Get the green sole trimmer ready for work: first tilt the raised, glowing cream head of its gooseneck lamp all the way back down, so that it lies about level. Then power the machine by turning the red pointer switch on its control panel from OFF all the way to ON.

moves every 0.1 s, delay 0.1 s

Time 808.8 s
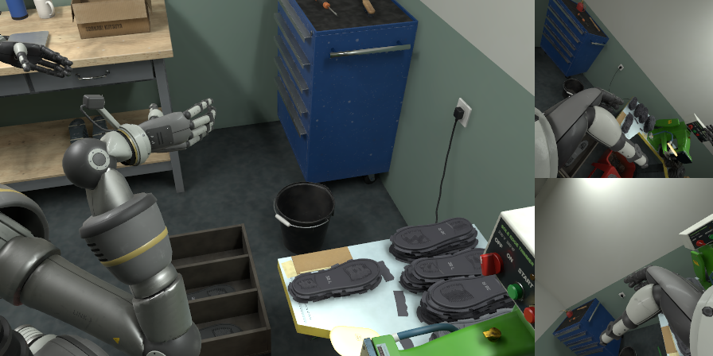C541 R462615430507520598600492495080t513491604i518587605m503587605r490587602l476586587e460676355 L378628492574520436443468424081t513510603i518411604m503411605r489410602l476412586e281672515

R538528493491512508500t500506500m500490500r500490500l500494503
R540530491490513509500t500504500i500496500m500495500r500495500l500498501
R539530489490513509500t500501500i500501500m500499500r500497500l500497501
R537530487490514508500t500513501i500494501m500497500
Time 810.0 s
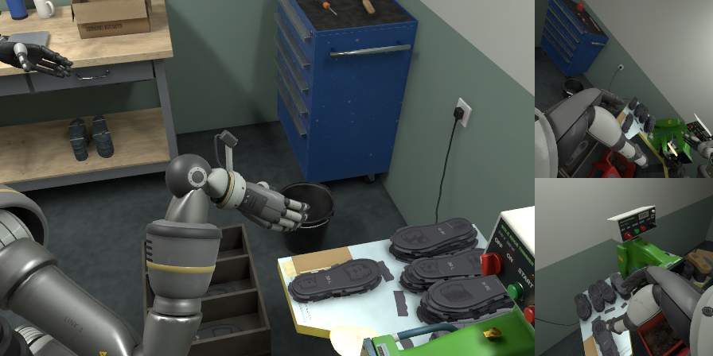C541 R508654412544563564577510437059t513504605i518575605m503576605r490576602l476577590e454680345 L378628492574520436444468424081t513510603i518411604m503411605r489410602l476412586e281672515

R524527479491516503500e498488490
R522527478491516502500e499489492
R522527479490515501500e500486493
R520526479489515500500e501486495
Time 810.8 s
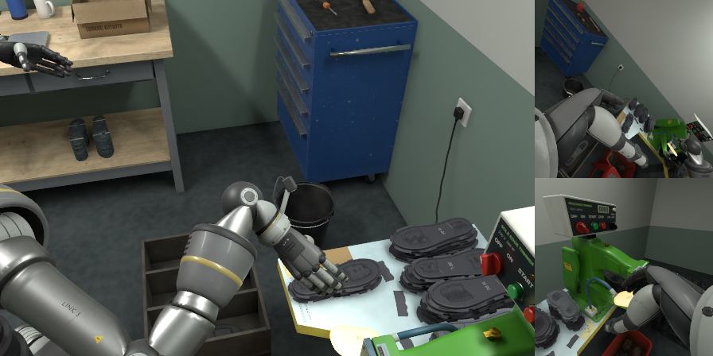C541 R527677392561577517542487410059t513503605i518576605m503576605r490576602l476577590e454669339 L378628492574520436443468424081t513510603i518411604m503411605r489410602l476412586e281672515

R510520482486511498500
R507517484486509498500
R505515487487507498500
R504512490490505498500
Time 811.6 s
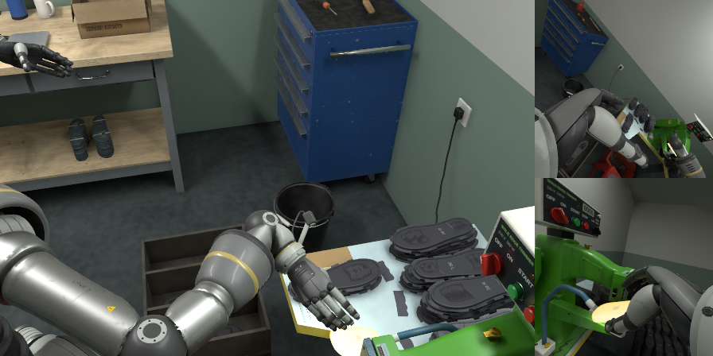C541 R532689381566573481522457412059t513503605i518576605m503576605r490576602l476577590e458659343 L378628493574520436443468424081t513510603i518411604m503411605r489410602l476412586e281672515

hold
R501501500
R503509500
R505518500
R504524499
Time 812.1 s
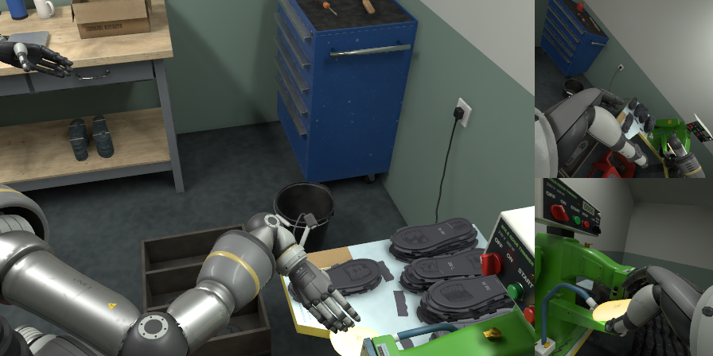C541 R533691381566573481522457412059t513503605i518576605m503576605r490576602l476577590e458659344 L378628492574520436443468424081t513510603i518411604m503411605r489410602l476412586e281672515

R501526498501500500500
R497527498l500503500
R496527499l500500501
R496525499l500501500
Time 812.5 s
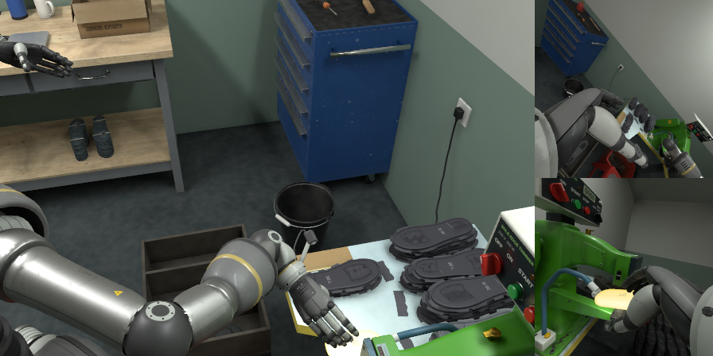C541 R533702381566573482522458412059t513503605i518576605m503576605r490576602l477579590e460656346 L378628492574520436443468424081t513510603i518411604m503411605r489410602l476412586e281672515

R497521499501500501500l500498501
R498515499
R499511500
R500506501r499499500
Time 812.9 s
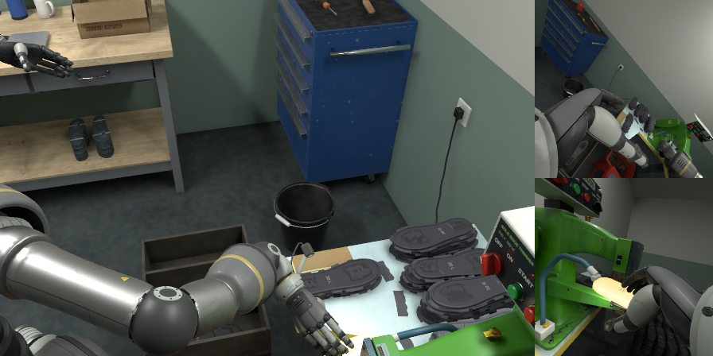C541 R532710380565573482522459412060t513503605i518576605m503576605r490577602l477578591e462652350 L378628492574520436443468424081t513510603i518411604m503411605r489410602l476412586e281672515

hold
Rr499498500
hold
R500499500500500499500t500499499i500497500m500498500r500497500l500498501
R499490502499500495500t500503499i500494500m500495500r500495500l500495501
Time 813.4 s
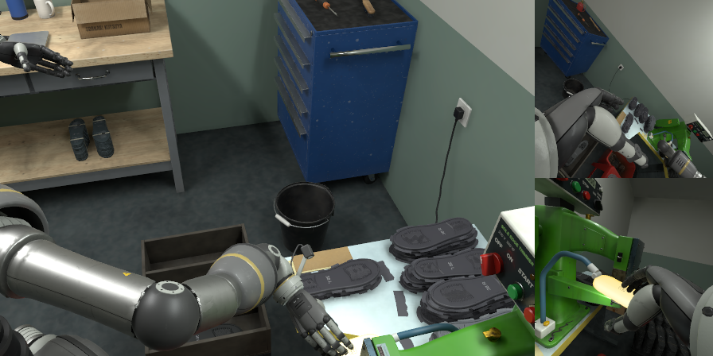C541 R532711380565573482522459412060t513503605i518576605m503576605r489577602l477578591e462651351 L378628492574520436443468424081t513510603i518411604m503411605r489410602l476412586e281672515

R497480504497500491500t500506500i500491500m500492500r500492500l500492501
R496471505496500487500t500509500i500490500m500490500r500490500l500491500
R496466504495499484500t500511500i500489500m500489500r500489500l500490500
R498470503496499485500t500511500i500495500m500495500l500495500e500495497
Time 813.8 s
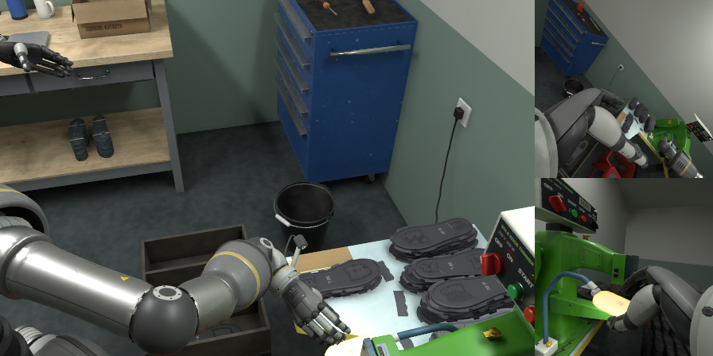C541 R531701382576562479516452414042t513510604i518565605m503566605r489567602l477567592e462652350 L378628493574520436443468424081t513510603i518411604m503411605r489410602l476412586e281672515

R499477501497499488500t500509500i500495500m500495500r500495500l500496500e503483503
R500478501498499489500t500503500m500496500r500496500l500497500e503479505
R501477500498499489500i500499500m500499500e501479507 Le500500501
R503471499497498486500t501512497i500493499m500496499e501472511
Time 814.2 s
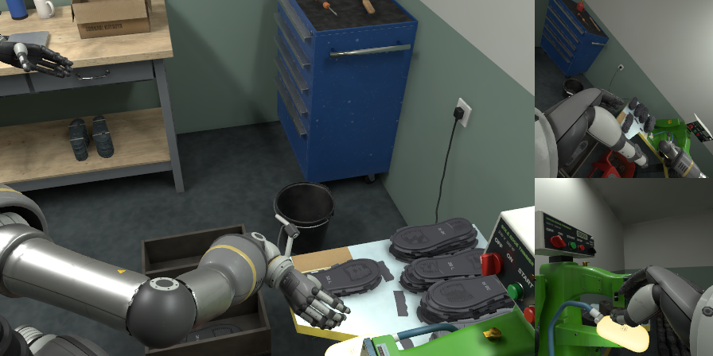C541 R531690383586546479508447416027t513519604i518559605m503559605r489559602l477561592e461647350 L378628493574520436443468424081t513510603i518411604m503411605r489410602l476412586e281672514

R506465497497497483500t500501500i500499500m500499500e500466513
R509463494497495482500t500507498i500496499m500497499e498464513
R514464492498494483500t499495501i500503500m500501500e497465515
R521465490499492484500e497468518
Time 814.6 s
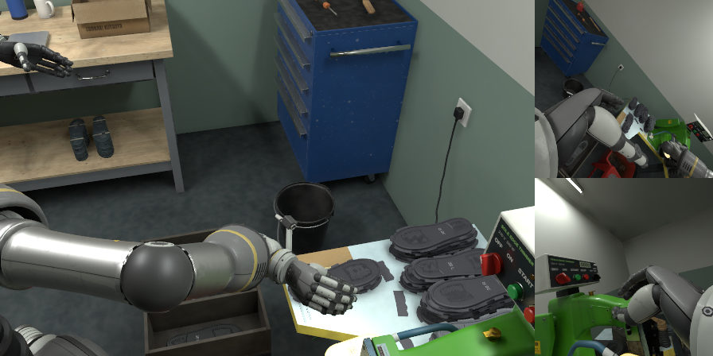C541 R535674381596522483499442418018t513525603i518555605m503557605r489558602l477561592e461634355 L378628492574520436443468424081t513510603i518411604m503411605r489410602l476412586e281672515

R528469489499490485500i500503501e497470523
R536472488498487488500e499475529
R543476489497485491500e502483534
R548481491497485495500e505493538
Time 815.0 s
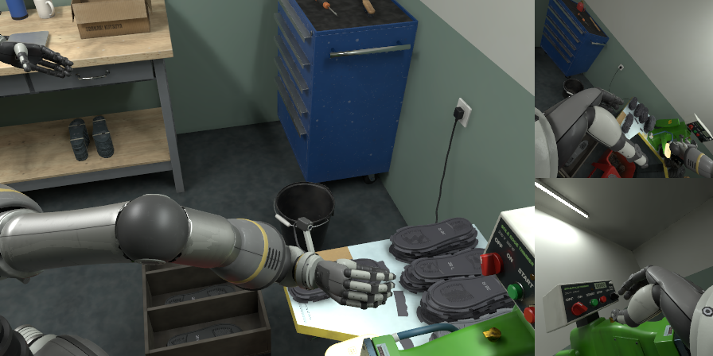C541 R549660377600502500501441419025t512521604i518558605m503558605r489558602l477561592e460621365 L378628493574520436444468424081t513510603i518411604m503411605r489410602l476412586e281672515

R551487495496486499500e509506538
R553492499496488501500e512520532
R550495501497491501500e513530525 Le500499500
R542498502e513536522
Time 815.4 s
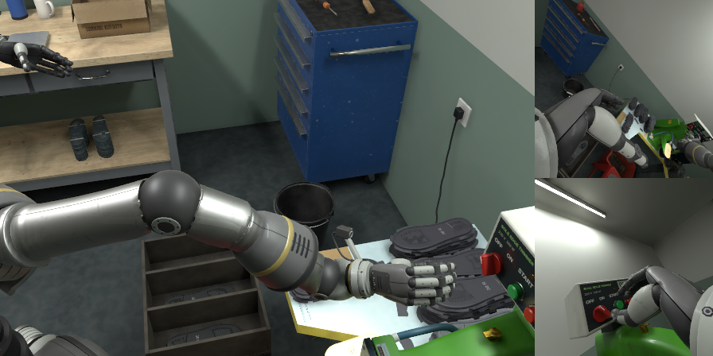C541 R571655376598499520515437424025t512520604i518558605m503558605r489558602l477561592e463623380 L378628493575520436444468424081t513510603i518411604m503411605r489410602l476412586e281672514

R532499504e508533519
R521501504500500501500
R513501502
hold
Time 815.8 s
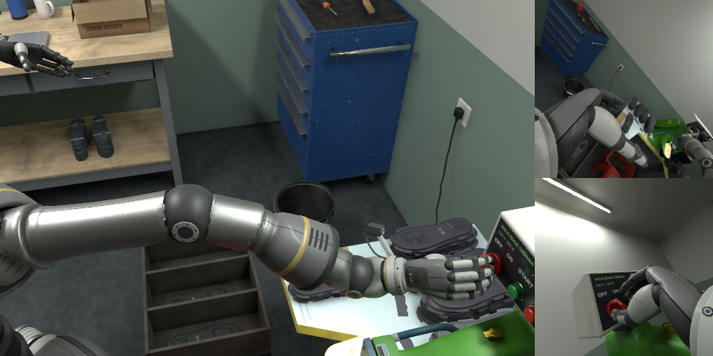C541 R583654378597500523517436425025t512520604i518558605m503558605r489558602l477561592e467637388 L378628493574520436443468424081t513510603i518411604m503411605r489410602l476412586e281672515

hold
hold
hold
hold
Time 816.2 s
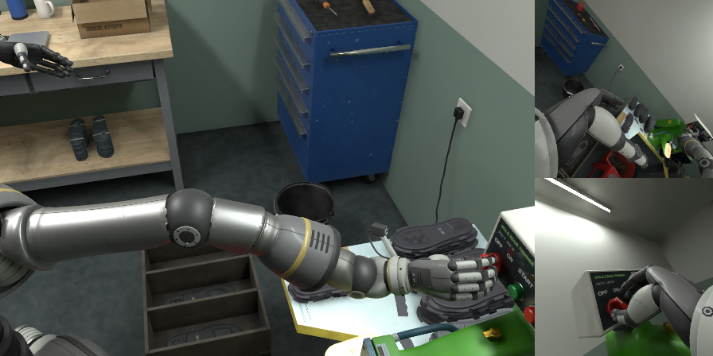C541 R584654378598500522517436425025t512520604i518558605m503558605r489558602l477561592e468639388 L378628493574520436443468424081t513510603i518411604m503411605r489410602l476412586e281672514

hold
hold
hold
R503500500t500503500i500497500m500498500r500497500l500497500
R506499501t500505500i500495500m500496500r500495500l500495500
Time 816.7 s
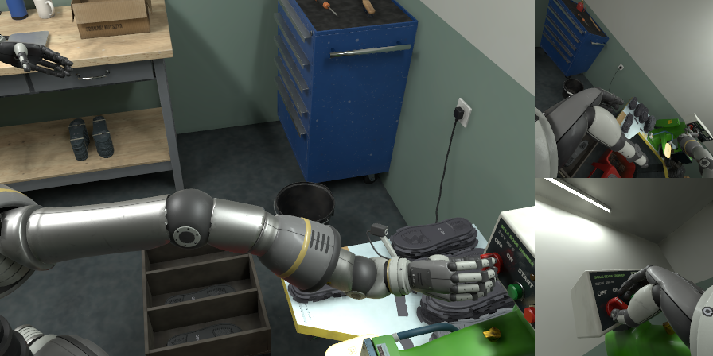C541 R584654378598500522517436425025t512520604i518558605m503558605r489558602l477561592e468639388 L378628493574520436443468424081t513510603i518411604m503411605r489410602l476412586e281672514

Ri500494500m500496500r500495500
Rt500504500i500494500m500496500r500495500l500495500
Rt500503500i500494500m500496500r500495500l500494500
R500499500502500500500t500503500i500494500m500496500r500495500l500494500
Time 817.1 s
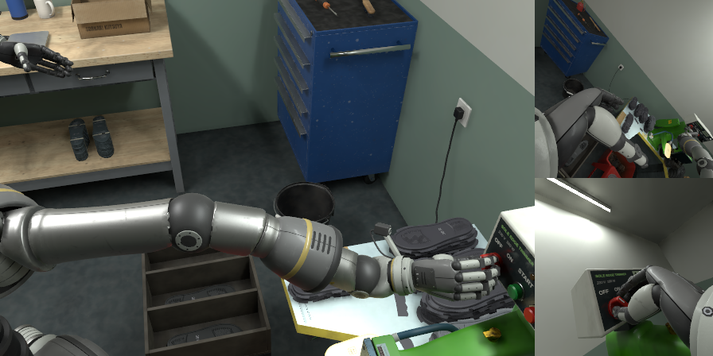C541 R585654378598500522517436425014t512526604i518551606m503553605r489552602l477554592e468641388 L378628493574520436443468424081t513510603i518411604m503411605r489410602l476412586e281672514

R501499499513500503500t500499500i500494500m500496500r500495500l500494500
R501499498524500505500i500494500m500496500r500495500l500494500
R500498498529500506500i500495499m500496500l500494500
R500499499530500507500m500496500r501500499
